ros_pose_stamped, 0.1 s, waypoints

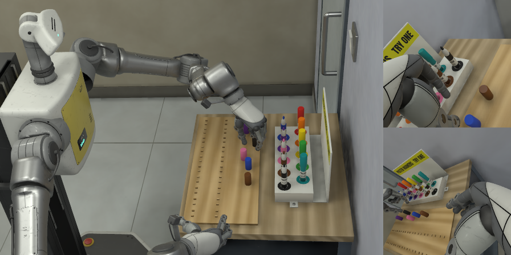R 521 -346 177, -27 91 -32, 93 16 -34, 104, tips 9 -10 133, 25 112 135, 6 113 135, -11 113 131. L 638 17 114, 1 0 -100, -84 54 -1, 19, tips 14 -26 135, 16 -75 136, 7 -47 80, -10 -43 71. Base. Camera 708 -1314 1269, -14 77 -63, 99 10 -10
right_pose: {position: {x: 0.5211, y: -0.3456, z: 0.1769}, orientation: {x: -0.596, y: -0.552, z: -0.256, w: 0.524}}
right_gripper: {position: 0.1037}
right_thumb: {thumb_x: 0.0088, thumb_y: -0.0100, thumb_z: 0.1331}
right_index: {index_x: 0.0249, index_y: 0.1123, index_z: 0.1349}
right_middle: {middle_x: 0.0065, middle_y: 0.1127, middle_z: 0.1353}
right_ring: {ring_x: -0.0114, ring_y: 0.1131, ring_z: 0.1313}
left_pose: {position: {x: 0.6375, y: 0.0165, z: 0.1143}, orientation: {x: -0.479, y: 0.878, z: -0.004, w: 0.006}}
left_gripper: {position: 0.0192}
left_thumb: {thumb_x: 0.0144, thumb_y: -0.0256, thumb_z: 0.1347}
left_index: {index_x: 0.0160, index_y: -0.0750, index_z: 0.1357}
left_middle: {middle_x: 0.0067, middle_y: -0.0469, middle_z: 0.0801}
left_ring: {ring_x: -0.0104, ring_y: -0.0434, ring_z: 0.0711}
base: {forward: 0.0000, left: 0.0000, turn_left: 0.000}

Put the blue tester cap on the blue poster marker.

right_pose: {position: {x: 0.5215, y: -0.3464, z: 0.1767}, orientation: {x: -0.599, y: -0.553, z: -0.257, w: 0.519}}
right_thumb: {thumb_x: 0.0088, thumb_y: -0.0099, thumb_z: 0.1331}
right_index: {index_x: 0.0249, index_y: 0.1122, index_z: 0.1349}
right_middle: {middle_x: 0.0065, middle_y: 0.1127, middle_z: 0.1354}
right_ring: {ring_x: -0.0114, ring_y: 0.1130, ring_z: 0.1314}
left_pose: {position: {x: 0.6275, y: 0.0215, z: 0.0711}, orientation: {x: -0.488, y: 0.873, z: 0.000, w: 0.003}}
left_gripper: {position: 0.0188}
left_thumb: {thumb_x: 0.0144, thumb_y: -0.0257, thumb_z: 0.1347}
left_index: {index_x: 0.0158, index_y: -0.0751, index_z: 0.1356}
left_middle: {middle_x: 0.0066, middle_y: -0.0469, middle_z: 0.0795}
left_ring: {ring_x: -0.0104, ring_y: -0.0434, ring_z: 0.0712}
base: {forward: -0.0006, left: -0.0002, turn_left: 0.000}
